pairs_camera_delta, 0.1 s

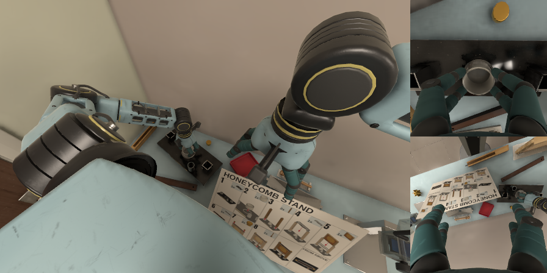R 117 59 330, 0 55 84, -76 -54 36, 112, tips 19 -66 131, 19 66 131, -19 66 131, -19 -66 131. L -82 59 777, 0 54 84, 75 56 -36, 41, tips 19 28 131, 19 -29 131, -19 -29 131, -19 28 131. Base. Camera 1602, 0 -55 -84

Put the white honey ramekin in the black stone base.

R: position x=+0 y=+0 z=+0 rotation rx=+0.1 ry=+0.0 rz=+0.0 | L: position x=+0 y=+0 z=+0 rotation rx=+0.1 ry=+0.0 rz=+0.0 grip=+6 thumb thumb_x=+0 thumb_y=+4 thumb_z=+0 index index_x=+0 index_y=-4 index_z=+0 middle middle_x=+0 middle_y=-4 middle_z=+0 ring ring_x=+0 ring_y=+4 ring_z=+0 | base forward=+0 left=+0 turn_left=+0.0
